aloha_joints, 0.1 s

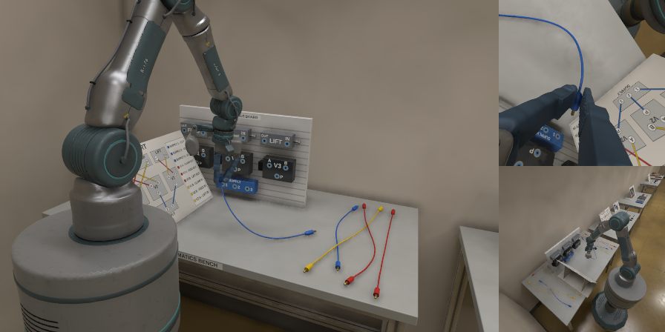R joints 7 24 124 12 33 -48, 468 -26 169, 1 11 -99, -52 85 9, 10. Torso joints 235. Base. Camera -507 -625 593, 85 43 -31, 46 -89 3
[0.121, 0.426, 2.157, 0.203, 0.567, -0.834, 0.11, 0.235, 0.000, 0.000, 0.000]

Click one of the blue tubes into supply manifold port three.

[0.077, 0.537, 2.073, 0.180, 0.483, -0.601, 0.08, 0.235, 0.000, 0.000, 0.000]
